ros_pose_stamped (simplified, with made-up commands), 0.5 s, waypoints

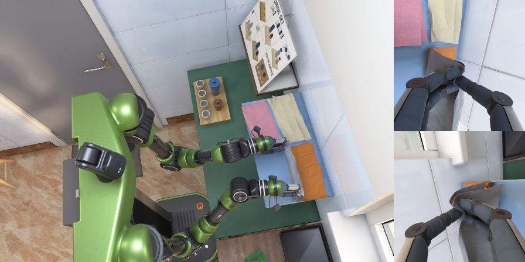R 626 -73 487, 79 -9 -61, -60 8 -79, 0, tips 0 -4 141, 12 6 144, -12 8 144. L 625 122 486, 79 5 -62, 61 5 79, 0, tips 0 3 141, 12 -8 145, -12 -7 144. Base. Camera 366 -329 1825, -6 40 -91, 98 -16 -13
right_pose: {position: {x: 0.6258, y: -0.0728, z: 0.4873}, orientation: {x: -0.594, y: 0.672, z: -0.330, w: 0.294}}
right_gripper: {position: 0.0000}
right_thumb: {thumb_x: 0.0000, thumb_y: -0.0042, thumb_z: 0.1409}
right_index: {index_x: 0.0115, index_y: 0.0062, index_z: 0.1442}
right_middle: {middle_x: -0.0115, middle_y: 0.0076, middle_z: 0.1443}
left_pose: {position: {x: 0.6250, y: 0.1218, z: 0.4861}, orientation: {x: 0.611, y: 0.659, z: 0.319, w: 0.300}}
left_gripper: {position: 0.0000}
left_thumb: {thumb_x: 0.0000, thumb_y: 0.0028, thumb_z: 0.1408}
left_index: {index_x: 0.0115, index_y: -0.0076, index_z: 0.1446}
left_middle: {middle_x: -0.0115, middle_y: -0.0071, middle_z: 0.1444}
base: {forward: 0.0000, left: 0.0000, turn_left: 0.000}

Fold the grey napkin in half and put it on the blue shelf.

right_pose: {position: {x: 0.6584, y: -0.0719, z: 0.4683}, orientation: {x: -0.577, y: 0.653, z: -0.368, w: 0.326}}
right_thumb: {thumb_x: 0.0000, thumb_y: 0.0113, thumb_z: 0.1321}
right_index: {index_x: 0.0115, index_y: -0.0077, index_z: 0.1375}
right_middle: {middle_x: -0.0115, middle_y: -0.0073, middle_z: 0.1372}
left_pose: {position: {x: 0.6327, y: 0.1201, z: 0.4655}, orientation: {x: 0.608, y: 0.650, z: 0.334, w: 0.310}}
left_thumb: {thumb_x: 0.0000, thumb_y: -0.0116, thumb_z: 0.1326}
left_index: {index_x: 0.0115, index_y: 0.0073, index_z: 0.1374}
left_middle: {middle_x: -0.0115, middle_y: 0.0078, middle_z: 0.1371}
base: {forward: 0.0001, left: -0.0001, turn_left: 0.000}
